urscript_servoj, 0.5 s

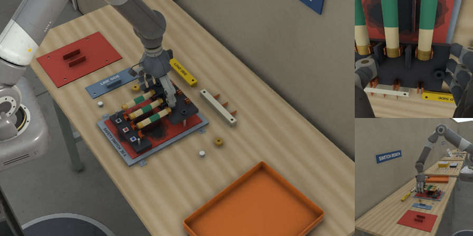R joints -17 43 0 106 -22 37 -80, 571 122 954, 2 -12 -99, -14 98 -12, 118, tips 0 -72 176, 30 69 178, 0 69 178, -30 70 178. Torso joints 909. Base. Camera 136 -1093 2293, 25 61 -75, 91 -42 -4
servoj([-0.2979, 0.7585, -0.0033, 1.8539, -0.3826, 0.6426, -1.3981])
rq_move(58)
set_thumb([0.000, -0.072, 0.176])
set_index([0.030, 0.069, 0.178])
set_middle([0.000, 0.069, 0.178])
set_ring([-0.030, 0.070, 0.178])
set_torso([0.909])
set_base([0.000, 0.000, 0.0000])

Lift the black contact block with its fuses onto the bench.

servoj([-0.3015, 0.7046, -0.0022, 1.8595, -0.3984, 0.7075, -1.4192])
rq_move(82)
set_thumb([0.000, -0.026, 0.173])
set_index([0.030, 0.042, 0.178])
set_middle([0.000, 0.042, 0.178])
set_ring([-0.030, 0.043, 0.178])
set_base([0.000, 0.000, -0.0003])
